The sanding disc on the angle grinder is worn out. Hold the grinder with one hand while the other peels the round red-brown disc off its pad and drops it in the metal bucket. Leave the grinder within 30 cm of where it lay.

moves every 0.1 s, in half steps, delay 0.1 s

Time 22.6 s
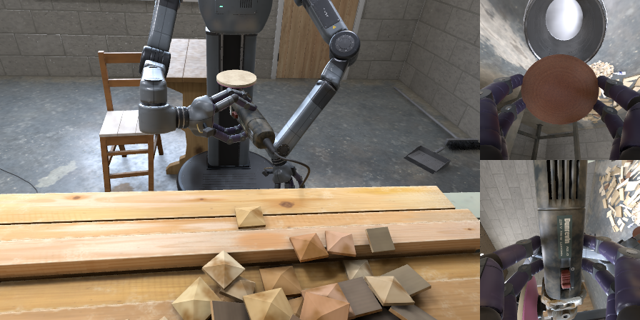C535 R511608469594511532489599498059t522464675i522542675m478542675r478464675e428601555 L567729511538590478547502588114t522567676i522434676m478435676r478565676e599584555

L509590505499514496500
L507574504499512496500
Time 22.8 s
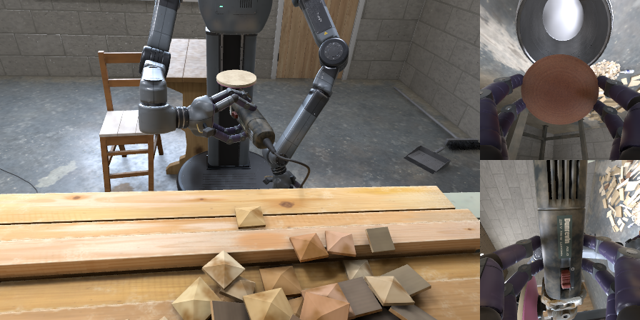C535 R511608469594511532489599498059t522464675i522542675m478542675r478464675e428601555 L568741511538589476553501585114t522567676i522434676m478435676r478565676e590591557

L504540501499508498500
L500510500
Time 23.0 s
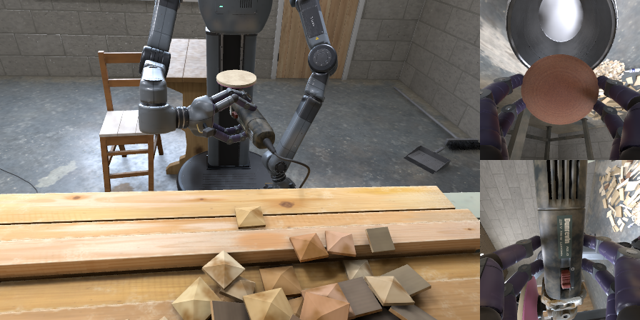C535 R511608469594511532489599498059t522464675i522542675m478542675r478464675e428601555 L569749511539588474557499582114t522567676i522434676m478435676r478565676e582596559

hold
hold
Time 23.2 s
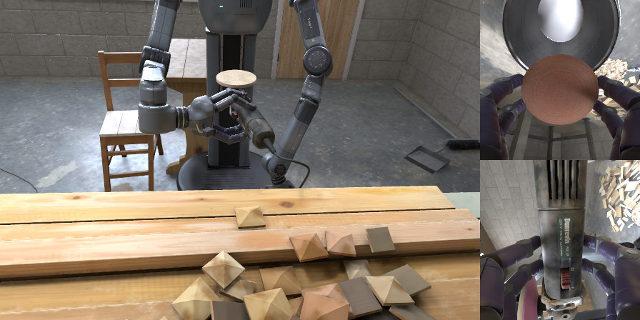C535 R510607469594511532489599498059t522464675i522542675m478542675r478464675e428601555 L569751511539588473558499581114t522567676i522434676m478435676r478565676e581597560

hold
L499498502
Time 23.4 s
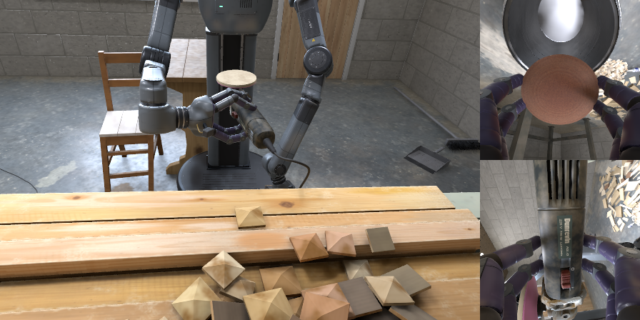C535 R511608469594511532489599498059t522464675i522542675m478542675r478464675e428601555 L569751511538588473558500581114t522567676i522434676m478435676r478565676e581597560

R493490496495496503500 Lt500499500i500502500m500502500r500497500
R480488482487490511500 Lt500501500i500500501m500500501r500500501
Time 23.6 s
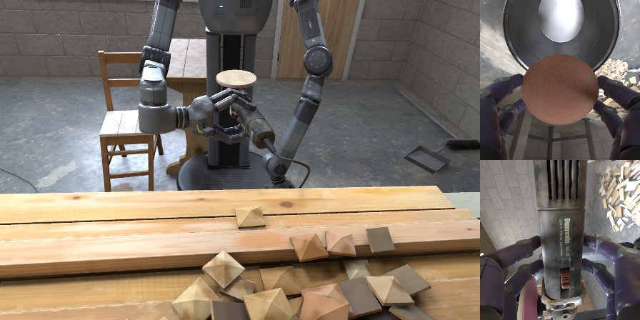C535 R510608469594511532489599497059t522464675i522542675m478542675r478464675e428601555 L569751511538588473558500581114t522567676i522434676m478435676r478565676e581597560

R468486468479484515500 Lt500502500i500498500m500498500r500502500
R463488462477482516500 Lt500503500i500497500m500497500r500503500
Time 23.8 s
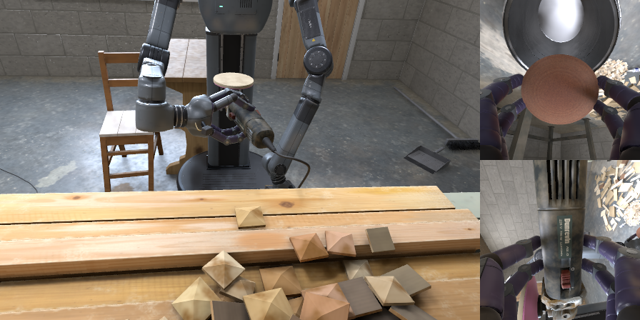C535 R508607466592518536485598490059t522464675i522542675m478542675r478464675e428598551 L569751511538588473558500581115t522567676i522433676m478434676r478566676e581597560

R463488462476482518500 Lt500504500i500496500m500496500r500503500
R466486465476482518500 Lt500507500i500492500m500492500r500508500
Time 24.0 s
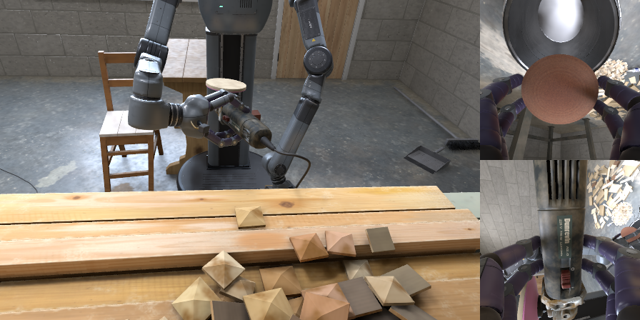C535 R503608461587527540480596479059t522464675i522541675m478542675r478464675e428592544 L569751511538588473558500581119t522569676i522432676m478432676r478567676e581597560

R466484465474482518500e496430449 Lt500510500i500490500m500489500r500512500
R464486465474482518500e495428453
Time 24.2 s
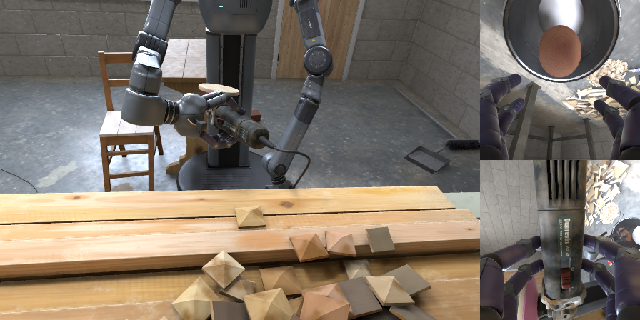C535 R500607458582537543476592468059t522464675i522541675m478542675r478464675e429585538 L569751511538588473558500581128t522573676i522427676m478428676r478572676e581597560

R461486462476482518500e508428457
R465484463476482518500e517432463
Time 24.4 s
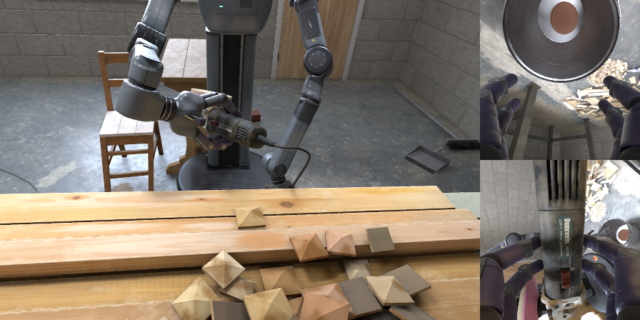C535 R495607453576547545472586457059t522464675i522541675m478542675r478464675e428577533 L569751511538588473558500581139t522579676i522422676m478422676r478579676e581597560

R466482465474482519500e518436468 L500480500497500497500i500499500
R466484465474484519500 L499448502495500494500
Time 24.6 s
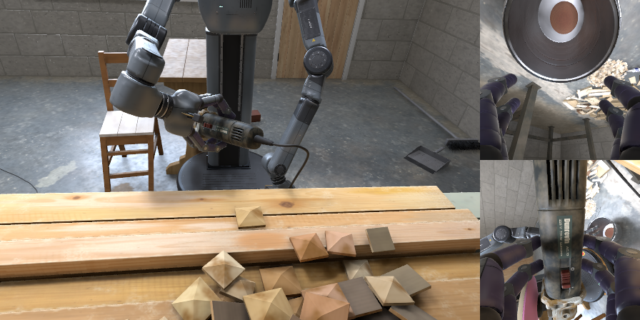C535 R491607449570556545470580447059t522464675i522541675m478542675r478464675e430570528 L569751511539588473558500581140t523580676i522421676m478421676r478580676e581597559

R466484465474484519500 L499422502494500492500
R464484467475482520500 L501410502493500490500
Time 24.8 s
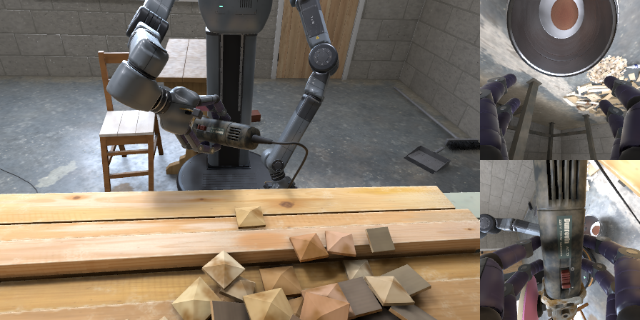C535 R488607445563565543469572438059t522464675i522541675m478542675r478464675e432564526 L569743511541587471558500581140t523580676i522421676m478421676r478580676e585594558

R466484467475482520500 L499406502491500487500
R466482467474482519500 L499406502491500487500e540458484
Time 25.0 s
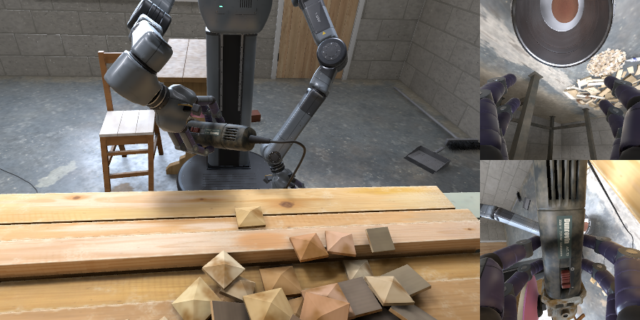C535 R483607441555573541469563429059t522464675i522541675m478542675r478464675e435558523 L569733511544584468558500581140t523580676i522420676m478421676r478580676e591588555

R464482467474482519500 L499404502491498487500
R464482467474482519500 L499404502491498487500
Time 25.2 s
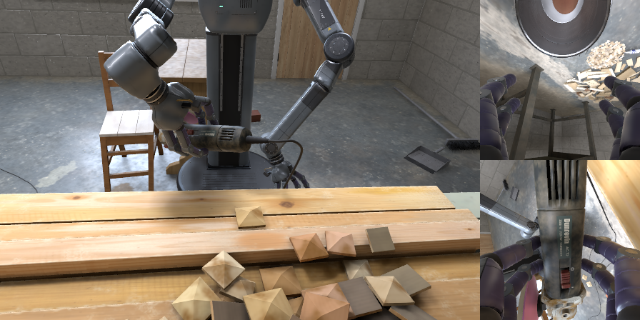C535 R480607437547580536470553421059t522464675i522541675m478542675r478464675e437553522 L569723511547581466558501581140t523580676i522420676m478421676r478580676e596583553

R466484467475482520500 L499404502492500485500
R466484467475482520500 L499406504492500485500
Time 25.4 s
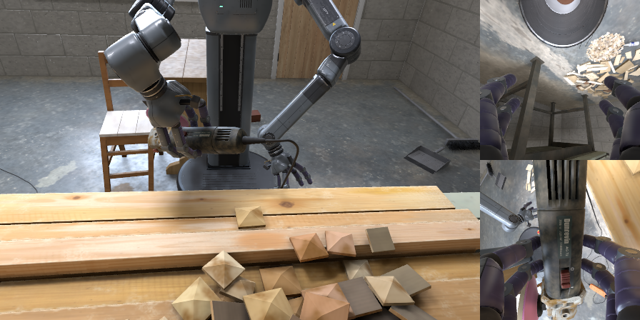C535 R475606433539587531473543414058t522464675i522541675m478542675r478463675e438550521 L569712511550578463558501581140t523580676i522420676m478421676r478580676e600578552

R466482467474482519500 L499406502491498487500
R465484469474484519500 L499404502491498487500
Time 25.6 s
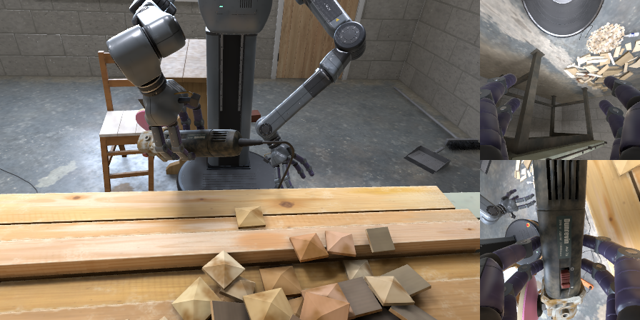C535 R472606428531592525477533408058t522464675i522541675m478542675r478463675e439548520 L569702511554575461559501581140t523580676i522420676m478421676r478580676e603574550

R465484469474484518500 L499408504493498488500e516468494
R465484469474482518500 L499418504493498488500
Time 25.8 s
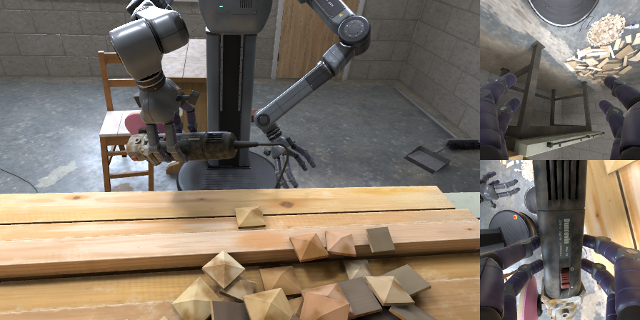C535 R468606424523596517481522404059t522463675i522541675m478542676r478463675e437549521 L569691511557571459558501581140t523580676i522420676m478421676r478580676e605569549

R465482469474482519500 L501442502495500490500
R469484470474482519500 L499472502
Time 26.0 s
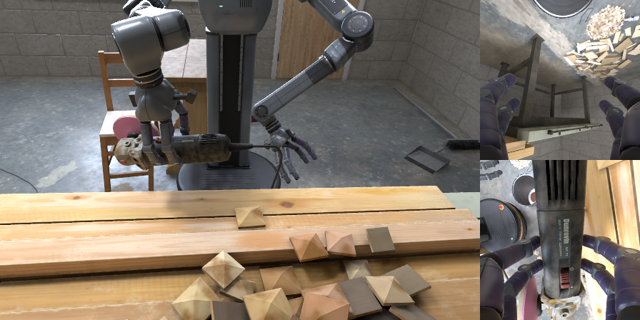C535 R463606420516598509487511401058t522463675i522541675m478541676r478463675e434549521 L569683511559568457558500581140t523580676i522420676m478421676r478580676e607565548

R468488468474482519500 L501494502
R466494465474482519500
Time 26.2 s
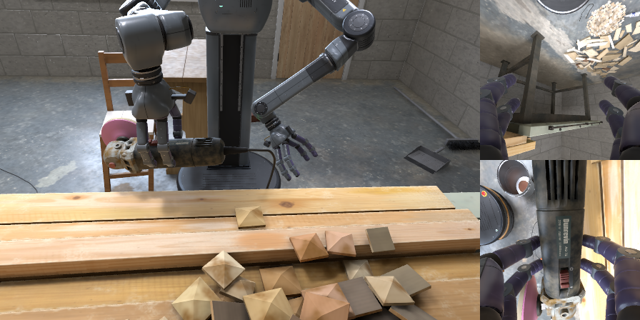C535 R460606416509600500494500400058t522463675i522540675m478541676r478462676e431551522 L569681511560567457559500581140t523580676i522420676m478421676r478580676e608564548

R469504462477484516500
R478518462482488513500
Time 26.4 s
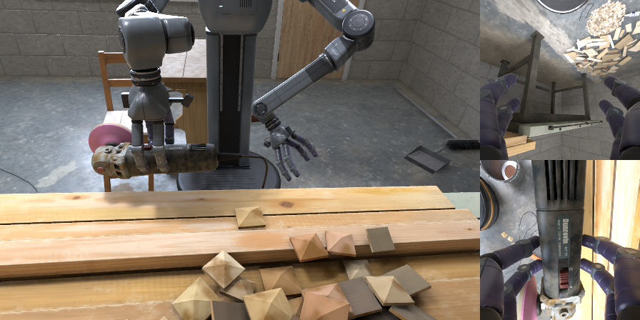C535 R456607411503600491501491400058t522462675i522540675m478540676r478462676e428552523 L569681511560567457558500581140t523580676i522420676m478421676r478580676e607564548

R487530465489494509500
R499538468494498505500e555484489
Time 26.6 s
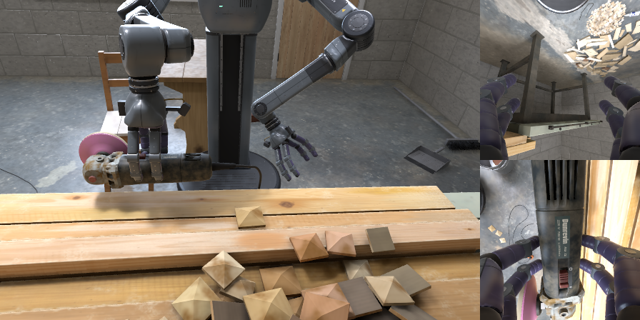C535 R453611407499599485506485401058t522462675i522539675m478540676r478462676e429553523 L569681511560567457558500581140t523580676i522420676m478421676r478580676e607564548

R505534476e566476488 L501498502
R506520487e563474489
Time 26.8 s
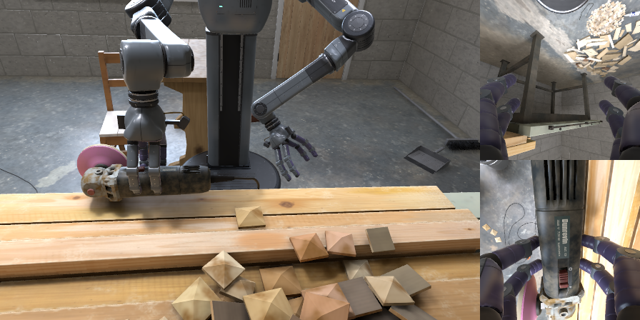C535 R453618403499599484506484401058t522462675i522539675m478540676r478461676e435552521 L569681511560567457558500581140t523580676i522420676m478421676r478580676e607564548

R507508496e546476492
R510504501499498504500e528474496
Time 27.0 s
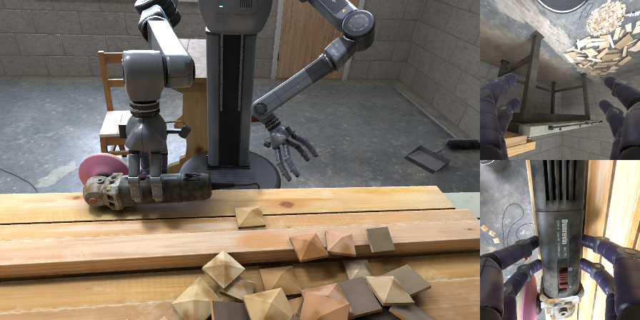C535 R454621402499599484506484401058t522462675i522539675m478540676r478461676e443549521 L569681511560567457558500581140t523580676i522420676m478421676r478580676e607564548

R504500501499500504500e516476494
R492496498e501476498
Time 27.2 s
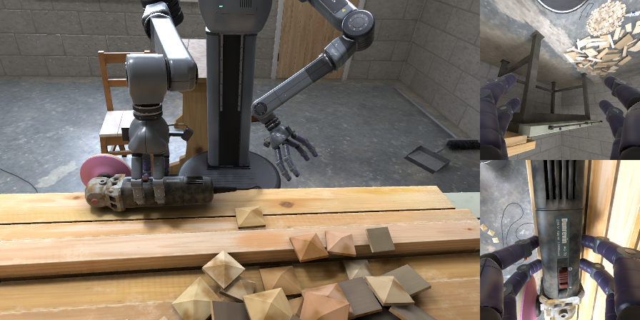C535 R455622402498599484508484402058t522461675i522539675m478540676r478461676e446547520 L569681511560567457558500581140t523580676i522420676m478421676r478580676e607564548

R490496497498504499500e495486496
Re497496497
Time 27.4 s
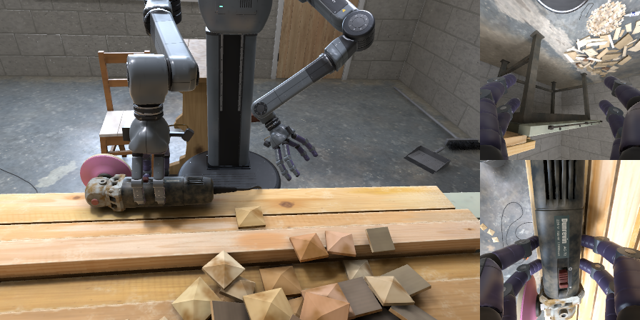C535 R454622402498599484507484402058t522461675i522539675m478540676r478461676e447544520 L569681512560567457558500581140t523580676i522420676m478421676r478580676e607564548

hold
hold
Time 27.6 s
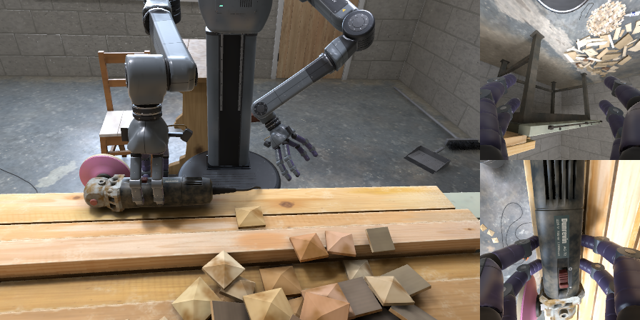C535 R454622401498599484507484402058t522461675i522539675m478540675r478461676e446544520 L569681511560567457558500581140t523580676i522420676m478421676r478580676e607564548

hold
hold
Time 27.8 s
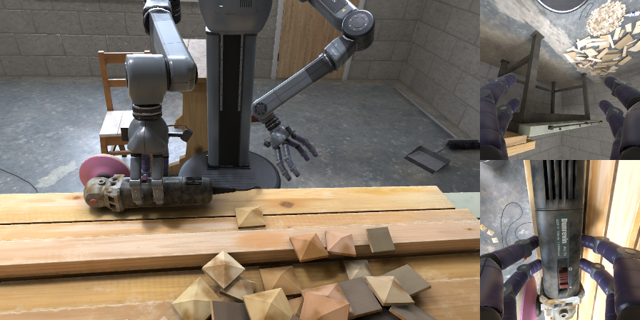C535 R454622401498599484507484402058t522461675i522539675m478540676r478461676e446544520 L569681511560567457558500581140t523580676i522420676m478421676r478580676e607564548

L498498499
Re499498498
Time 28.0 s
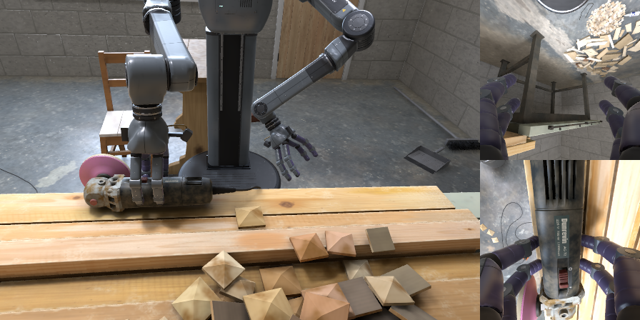C535 R454622401498599484507484402058t522461675i522539675m478540676r478461676e446544520 L569681511560567457558500581140t523580676i522420676m478421676r478580676e607564548

L500498500
hold
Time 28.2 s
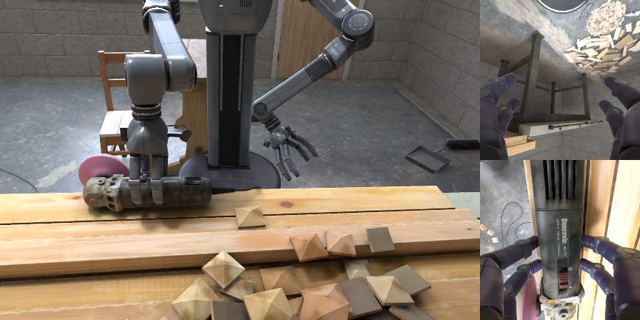C535 R453622401498599484506484402058t522461675i522539675m478540676r478461676e446544520 L569681511560567457558500581140t523580676i522420676m478421676r478580676e607564548

hold
L500498500
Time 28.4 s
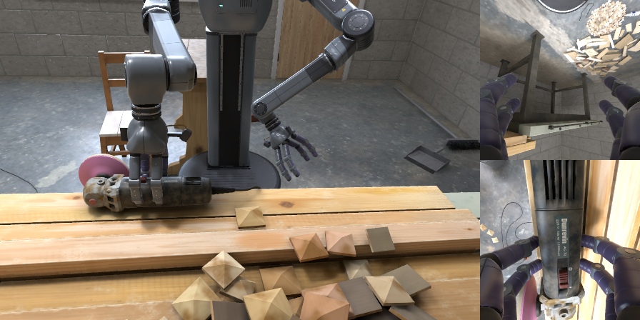C535 R453622401498599484506484402058t522461675i522539675m478540675r478461676e446543520 L569681511560567457558500581140t523580676i522420676m478421676r478580676e607564548

Re513504499
hold
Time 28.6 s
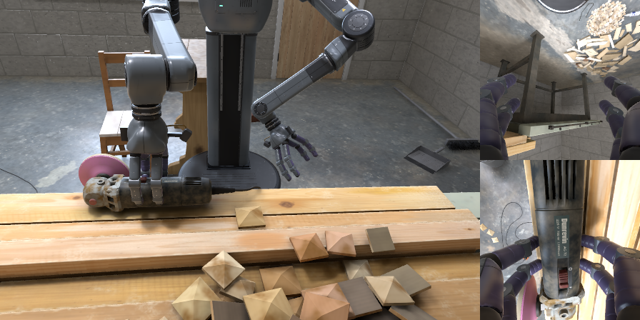C535 R453622401498599484506484402058t522461675i522539675m478540676r478461676e445543520 L569681511560567457558500581140t523580676i522420676m478421676r478580676e607564548

hold
R500504500t500519495i500471492m500470492r500529492
